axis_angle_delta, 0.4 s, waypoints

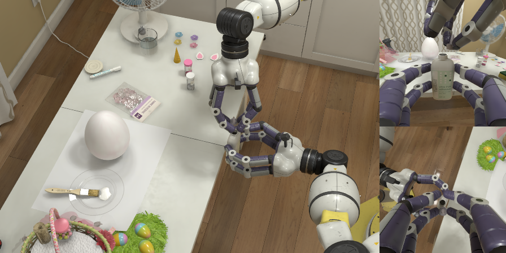R 794 119 223, -9 40 -91, 98 22 0, 4, tips 29 -15 233, 29 14 233, -29 24 234, -29 -22 235. L 786 122 104, 97 -21 -14, -21 -98 0, 56, tips 30 40 234, 29 -42 234, -29 -42 234, -29 41 234. Camera 701 1245 1670, 13 -59 -79, -98 -18 -3

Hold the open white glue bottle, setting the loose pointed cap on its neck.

right position: 0.0 0.0 0.0; rotation: -0.64 0.35 -0.68 0.6; gripper: 0.4; thumb: 0.0 0.0 0.0; index: 0.0 0.0 0.0; middle: 0.0 -0.7 -0.2; ring: 0.0 0.7 -0.2
left position: 0.0 0.0 0.0; rotation: -0.13 -0.01 0.99 0.4; gripper: 4.2; thumb: 0.0 -2.6 -0.9; index: 0.0 3.9 -1.4; middle: 0.0 3.9 -1.3; ring: 0.0 -3.8 -1.3
